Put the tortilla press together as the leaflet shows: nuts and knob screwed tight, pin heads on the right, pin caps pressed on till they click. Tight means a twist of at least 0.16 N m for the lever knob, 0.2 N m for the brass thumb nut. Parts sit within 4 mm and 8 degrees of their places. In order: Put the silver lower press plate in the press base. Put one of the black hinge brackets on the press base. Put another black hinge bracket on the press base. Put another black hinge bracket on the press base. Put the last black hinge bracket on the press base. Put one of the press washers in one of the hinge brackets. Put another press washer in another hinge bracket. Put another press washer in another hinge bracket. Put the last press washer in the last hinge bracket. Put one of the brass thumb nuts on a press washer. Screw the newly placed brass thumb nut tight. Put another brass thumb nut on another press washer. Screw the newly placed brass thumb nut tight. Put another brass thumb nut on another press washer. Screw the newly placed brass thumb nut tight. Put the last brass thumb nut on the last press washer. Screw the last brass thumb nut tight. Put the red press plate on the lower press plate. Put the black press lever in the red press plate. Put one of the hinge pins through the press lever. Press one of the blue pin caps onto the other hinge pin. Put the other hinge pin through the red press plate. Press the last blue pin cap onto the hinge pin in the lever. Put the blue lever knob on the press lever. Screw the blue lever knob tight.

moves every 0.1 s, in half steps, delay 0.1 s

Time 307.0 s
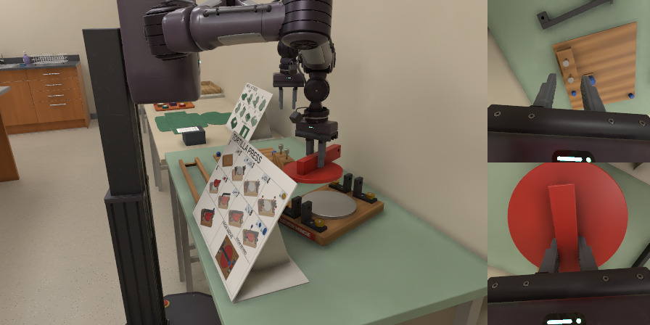C521 R551593491503600494428507569024e525494431 L538572584499600500400499504035e484475627

R581506470493512491500e511502529
R579504472493512491500e513508533
R575502473493510491500e511510529
R562502478495508493500e511508531
R544500482e509508529
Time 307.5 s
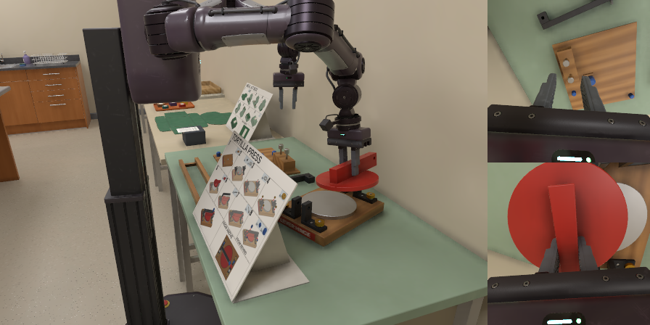C521 R573597483509599487436516575024e528495437 L538571584499600500400499504035e484475627

R529496491498502496500e506500521
R513492495
R500490498500500498500
hold
hold
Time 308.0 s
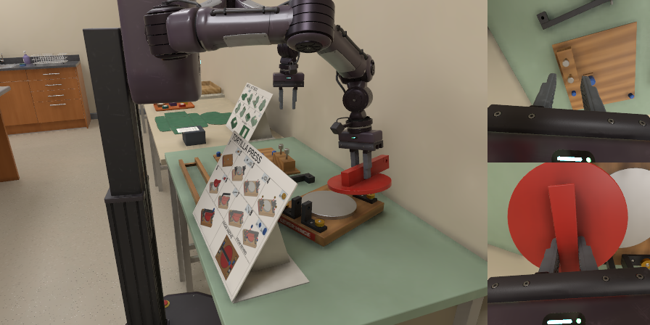C521 R579597481511598486438518576024e529495440 L538571584499600500400499504035e484475627

R496492502
hold
hold
R494492503
hold
hold
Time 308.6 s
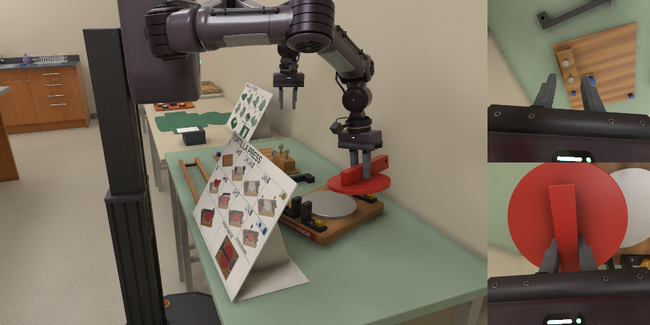C521 R579598482511598486437518576024e529496441 L538571584499600500400499504035e484475627

hold
R491494507
R484498519
R475502534
R468506543
R460510554
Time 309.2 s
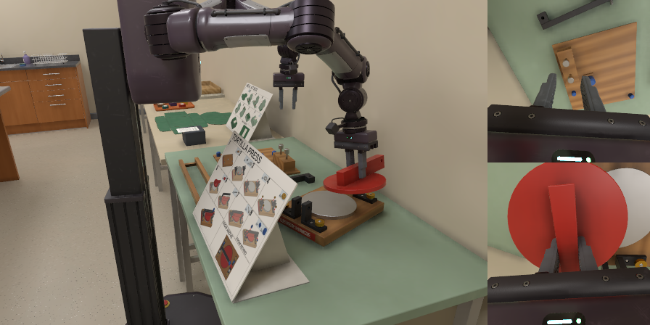C521 R576599486511598486438518576024e529497442 L538571583499600500400499504035e484475627

R456512560
R458512556
R465512545
R477514528e503508528
R487516513
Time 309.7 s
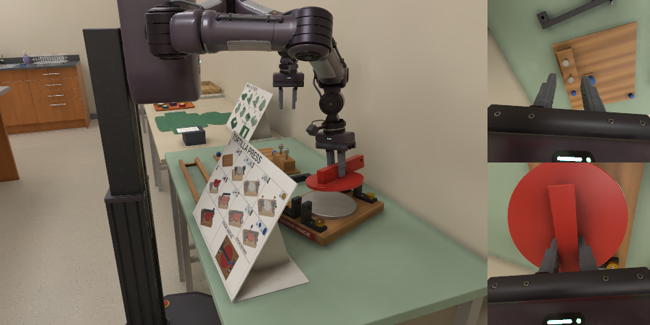C521 R566604500511598486438518576024e531501451 L538571584499600500400499504035e484475627

R494516503
R496516498
R498512498
R498506500
R498500500
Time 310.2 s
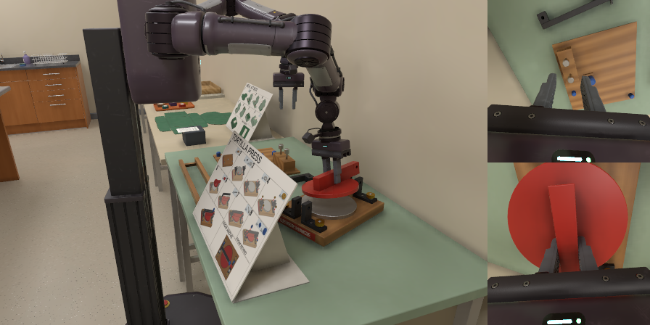C521 R565611502511598486438518576024e531505454 L538571584499600500400499504035e484475627

R494500497
R494498499
R494494501
R494492503
R494494503
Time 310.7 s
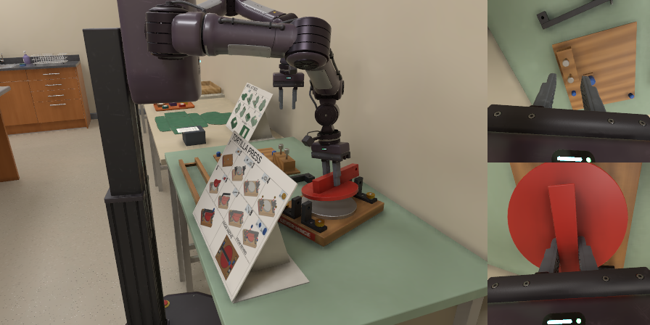C521 R564613502511598486438518576024e531506454 L538571584499600500400499504035e484475627

R496496500502500502500
R496498500504498504500
R496500498507498507500
R496502500513500509500
R498502500515500512500
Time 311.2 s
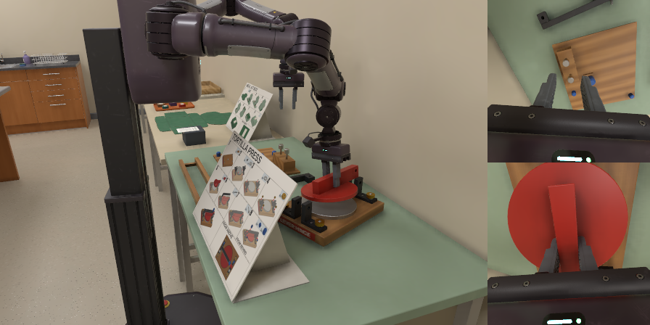C521 R564614502508599489437514577024e530507453 L538571584499600500400499504035e484475627

R498506498515498512500
R498514498509500507500
R496520498504500502500
R498518500
R498514498
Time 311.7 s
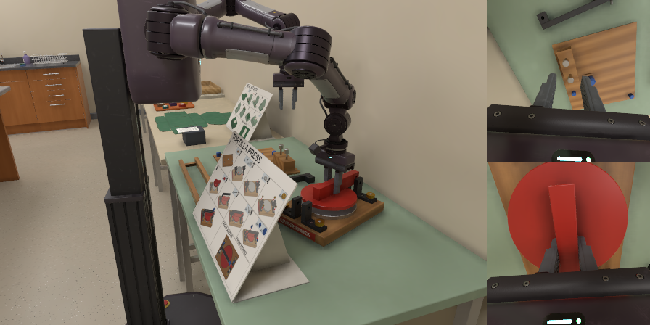C521 R564620502499600499436500577024e529511450 L538571584499600500400499504035e484475627

R498504500
R496498498
hold
hold
hold
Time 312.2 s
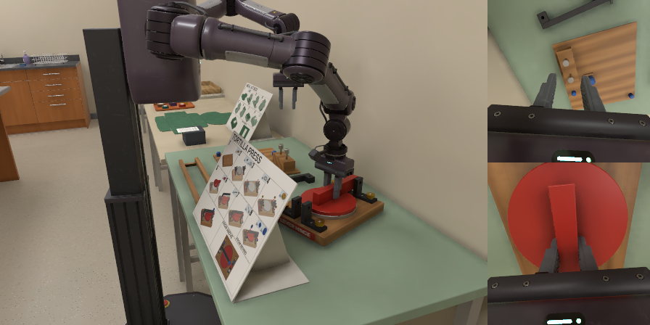C521 R564623502499600499436500577024e529512450 L538571584499600500400499504035e484475627

R498492500
hold
R498492500
R500492498
R500498498500500500518
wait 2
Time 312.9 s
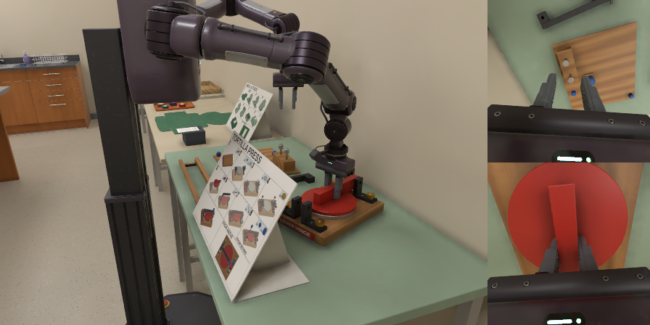C521 R565623502500600499436500577024e529513451 L538571584499600500400499504035e484475627

hold
hold
hold
hold
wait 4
R498498496
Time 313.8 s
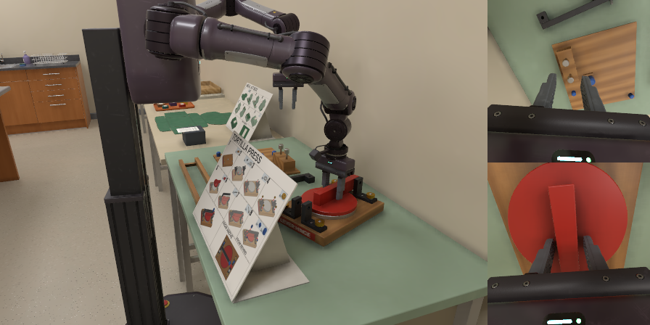C521 R565623502499600499436500577042e529513451 L538571584499600500400499504035e484475627

hold
hold
hold
R498484498 L501510490500496500500
R498464498e504476498 L504524480500488500500
R498442500 L507538471500468500500
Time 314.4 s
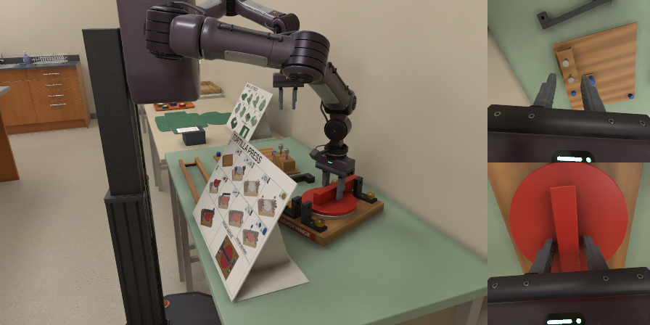C521 R565620502500600499436500577042e530510450 L538573583499600500400499502035e486476626

R498422500 L510546465500448498500
R498404498500494500500 L512550463500434498500
R498394498500488500500 L512552463500426500500
R498390500500486500500e497436488 L507556467500424500500
R502390500500486500500e496428500 L507558471500422498500
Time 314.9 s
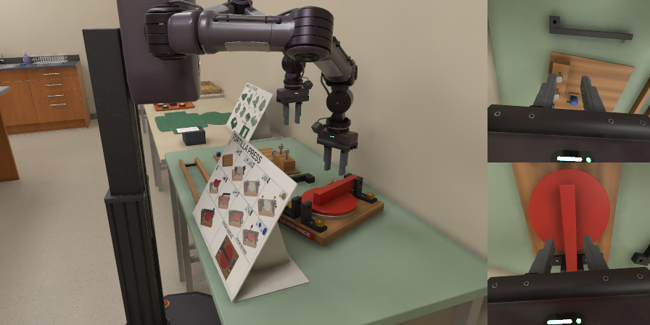C521 R565596502500600500432500573042e529495443 L542587573499600500415499448035e496487620

R508398501500486502500e495428512 L507558475500422498500
R514408503500488502500e494434520 L506558477500422498500
R518434502e494448521 L506560479500424498500
R516460502500496500500e498470522 L506562482500424498500
R508482501 L503564486500422500500
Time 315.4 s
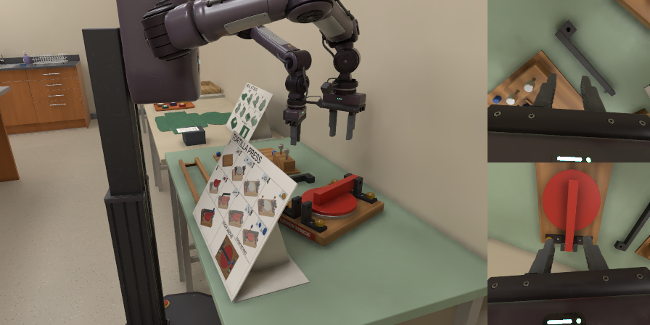C521 R569573503500600499425500566042e527479446 L544604567500600500472500404035e501501615

R502492500500500500500 L501562486500424500500
L499564490500430498500
L501560494500438498500
L498550498500460498500
L498536498500482498500
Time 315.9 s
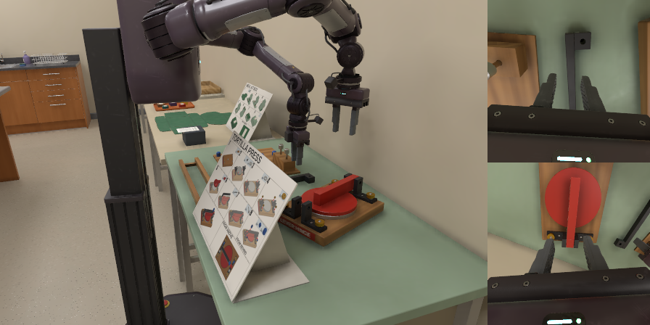C521 R570571503500600499425500566042e527479446 L545620565500600500532500405035e502512611

R496500498 L498518500
L498504500500498500500
L498498500
hold
hold
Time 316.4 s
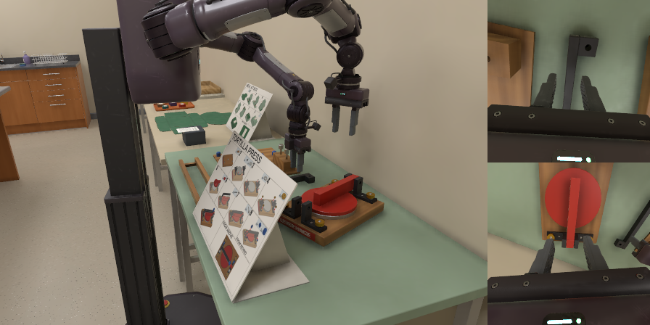C521 R570572503500600499425500566042e527479446 L545626564500600500541500409035e502516610

hold
L500512498500502500500
L500528496
L498540496
L498546498
L498540500e506518477
